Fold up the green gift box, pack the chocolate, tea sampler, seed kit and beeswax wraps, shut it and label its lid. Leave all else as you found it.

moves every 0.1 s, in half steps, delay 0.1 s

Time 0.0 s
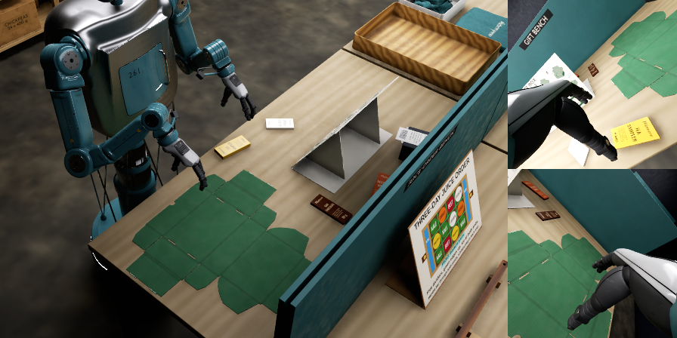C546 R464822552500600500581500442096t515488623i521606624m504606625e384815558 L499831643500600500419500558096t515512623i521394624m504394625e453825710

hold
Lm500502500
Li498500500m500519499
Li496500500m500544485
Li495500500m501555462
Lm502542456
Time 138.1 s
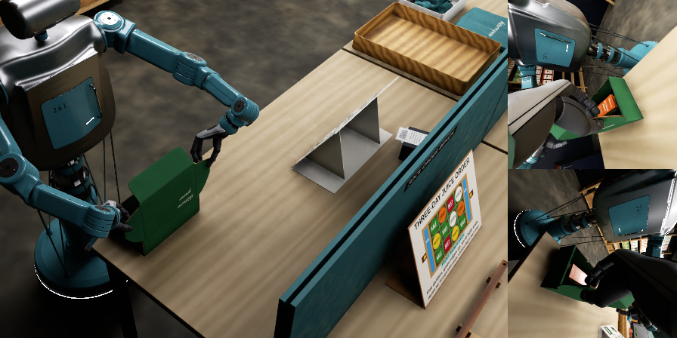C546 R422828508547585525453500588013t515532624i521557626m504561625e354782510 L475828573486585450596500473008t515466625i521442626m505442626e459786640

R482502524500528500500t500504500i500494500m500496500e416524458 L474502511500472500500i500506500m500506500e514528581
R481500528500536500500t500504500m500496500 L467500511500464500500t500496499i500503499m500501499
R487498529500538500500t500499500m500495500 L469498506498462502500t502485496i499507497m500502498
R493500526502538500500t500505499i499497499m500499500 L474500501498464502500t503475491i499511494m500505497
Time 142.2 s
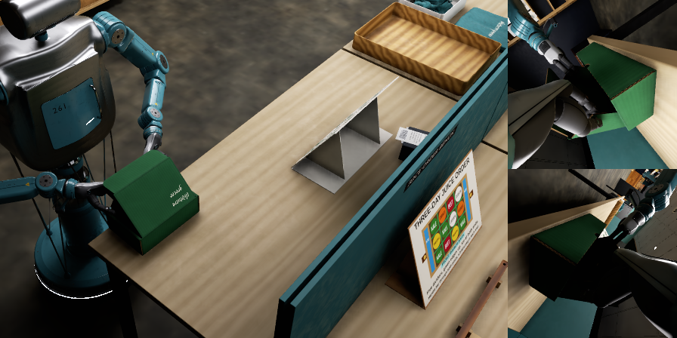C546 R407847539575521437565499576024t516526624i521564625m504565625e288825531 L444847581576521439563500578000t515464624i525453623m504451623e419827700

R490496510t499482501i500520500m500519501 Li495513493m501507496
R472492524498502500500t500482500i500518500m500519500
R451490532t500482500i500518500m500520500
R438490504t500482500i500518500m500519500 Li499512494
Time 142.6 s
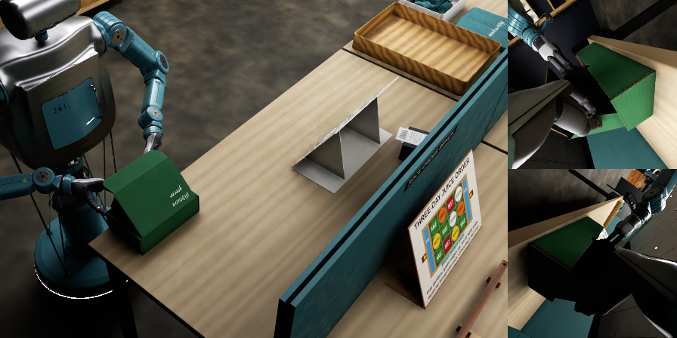C546 R401846543574520436566500575070t515504624i522588626m504589625e282824534 L444848581576521439563500578000t513464624i519452623m504451623e419827700

R434494464502502502500t500483499i500517499m500518500 Lt503477491i501511495
R453494436508504509500i500511498
R479494423513510516500 Li495513493
R504494420518514521500
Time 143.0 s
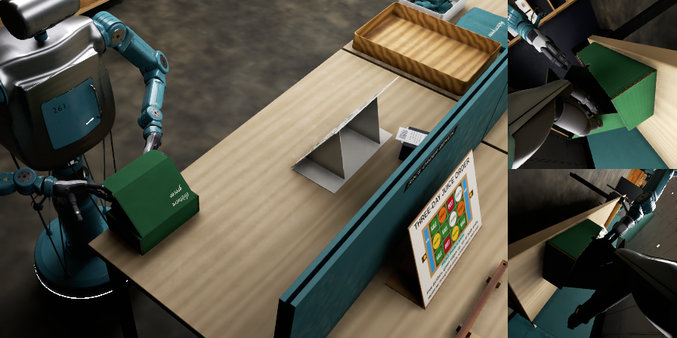C546 R391844532570528435568500573096t515488623i522605624m504606625e274813527 L444847581576521439563500578000t515464624i525453623m504451623e419827700

R518494427521516524500
R525494430522516526500
R525494432522516526500 L500500500
R525494432524516526500
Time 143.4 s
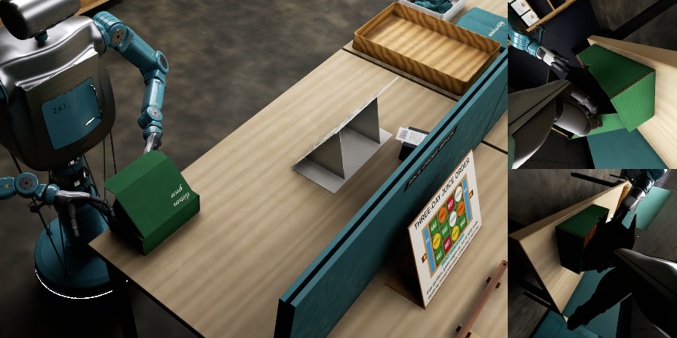C546 R395844516555550433576503565096t515488623i522606624m504607625e283803513 L444847581576521439563500578000t515464624i523452623m504451623e419827700

R528494435524516526500
R532494447522518526500
R537494460522518526500
R545494479519520525500 Lt503477490i496514492m501508495
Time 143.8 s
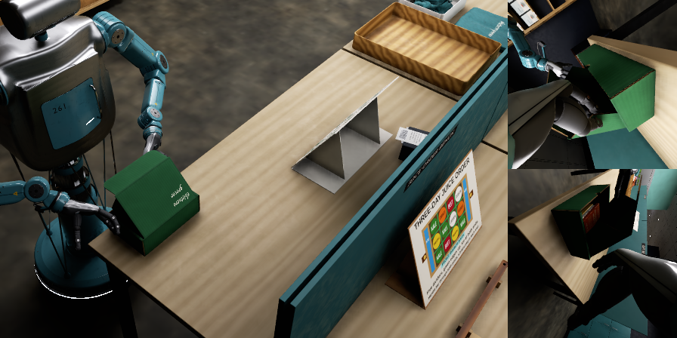C546 R401843504534570437583509555096t515488623i522606624m504607625e296799505 L444847581576521439563500578000t515464624i523452623m504451623e419827700

R552496496517522525500
R559498519515524526500
R565496540511526524500
R571496557509526523500e633516524 Lt503477491i498513493
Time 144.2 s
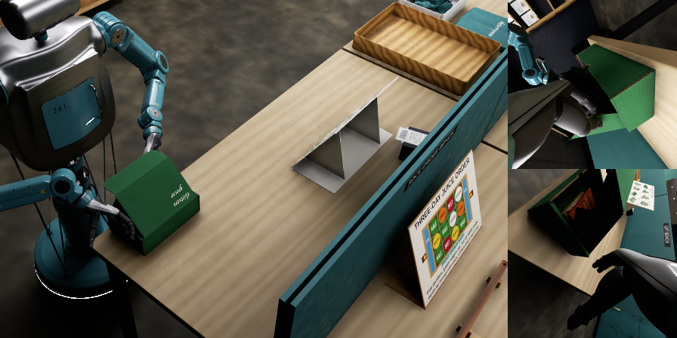C546 R413843507510581442589520542096t515488623i522606624m504607625e319804506 L444847581576521439563500578000t515464624i521452623m504451622e419827700

R575498569507528523500e640508535
R576498573507528523500
R574498573507528523500
R574498573507528523500 Lt504477491i499512494
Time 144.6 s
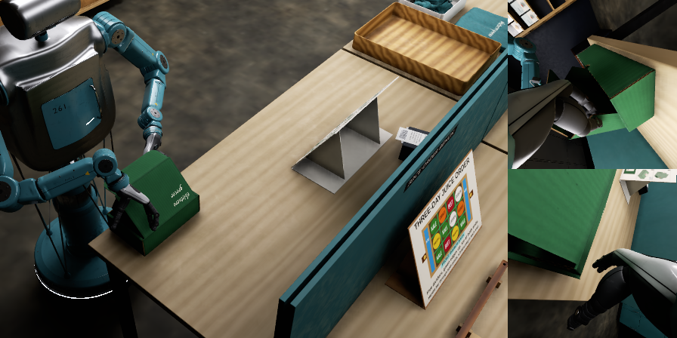C546 R428843522483583447591534524096t515488623i522606624m504607625e349804516 L444847581576521439563500578000t514464624i520452623m504451623e419827700

R576498573507526523500
R573498571507524523500
R569500568506524521500e601446598 Li498513493
R558510558504520518500e582438594
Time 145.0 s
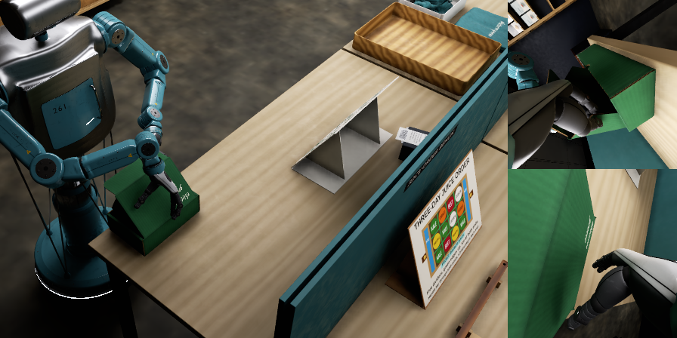C546 R442842538459580457587549508096t515488623i522606624m504607625e374796536 L444847581576521439563500578000t515464624i521452623m504451623e419827700

R543524542502516512500e560448586
R525526524503510505500e537470562 Li499512494
R512514508e514490528
R502504500500500500500
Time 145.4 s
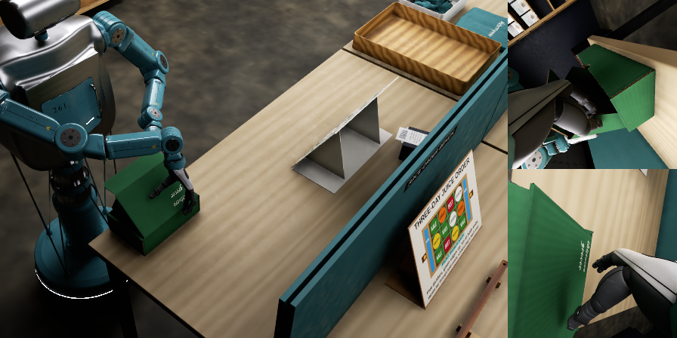C546 R449846545450578462584555502096t515488623i522606624m504607625e383788550 L444847581576521439563500578000t515464624i524452623m504451622e419826700

R500502498 Li495515491
hold
hold
Lt504476491i498513493m501508495
